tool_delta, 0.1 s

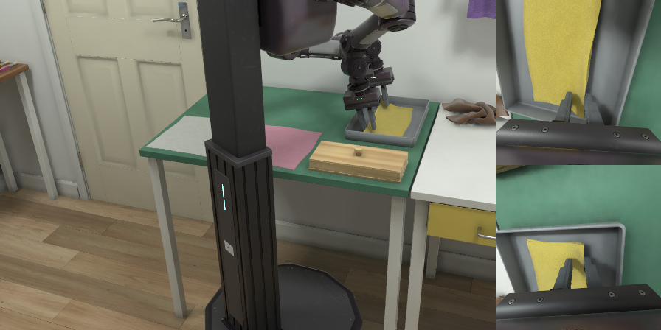R 335 835 1700, 23 97 -11, -89 26 38, 20. L 413 834 1871, 23 97 -10, -89 25 38, 20. Base. Camera 862, -3 49 87, 100 7 0

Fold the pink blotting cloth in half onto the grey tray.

R500502497500499500500 L499503497 B500500500
